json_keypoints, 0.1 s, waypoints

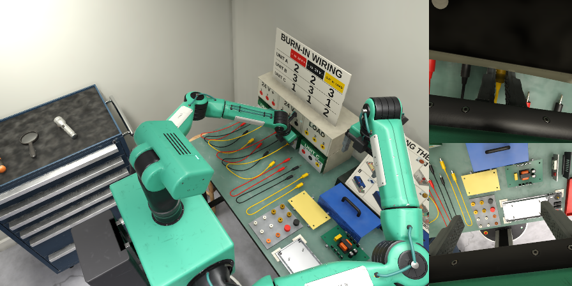R 643 -95 1216, 0 0 -100, 0 -100 0, 110. L 754 317 847, 39 1 -92, 1 -100 0, 14. Base. Camera 2 -417 2004, 29 60 -75, 86 -50 -7
{"right": {"points": [643.6, -94.8, 1336.2, 643.4, -30.0, 1216.1, 643.4, -160.0, 1216.3]}, "left": {"points": [707.5, 315.6, 957.8, 754.6, 299.8, 847.3, 754.2, 333.4, 847.5]}, "base": [0.0, 0.0, 0.000]}

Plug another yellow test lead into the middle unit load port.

{"right": {"points": [645.3, -95.9, 1336.2, 645.2, -31.0, 1216.1, 645.2, -161.0, 1216.3]}, "left": {"points": [706.3, 315.7, 957.3, 754.6, 295.3, 847.3, 754.1, 337.9, 847.4]}, "base": [0.4, 0.0, 0.000]}
